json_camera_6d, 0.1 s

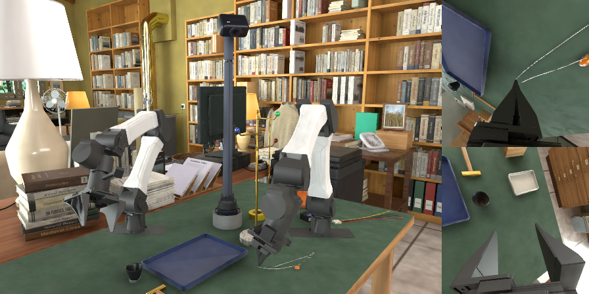R -304 194 855, -3 90 -43, -68 -34 -65, 75. L 101 288 858, -43 89 14, 79 45 -42, 0. Camera 466, -1 -98 -18
{"right": {"position": [-0.304, 0.194, 0.855], "rotation": [0.732, -0.274, -0.624, -0.681, -0.338, -0.650], "gripper": 0.075}, "left": {"position": [0.101, 0.288, 0.858], "rotation": [0.443, 0.069, 0.894, 0.787, 0.448, -0.424], "gripper": 0.000}}

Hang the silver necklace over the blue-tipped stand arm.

{"right": {"position": [-0.304, 0.194, 0.855], "rotation": [0.732, -0.274, -0.624, -0.680, -0.338, -0.650], "gripper": 0.075}, "left": {"position": [0.082, 0.294, 0.846], "rotation": [0.339, 0.004, 0.941, 0.831, 0.468, -0.302], "gripper": 0.000}}
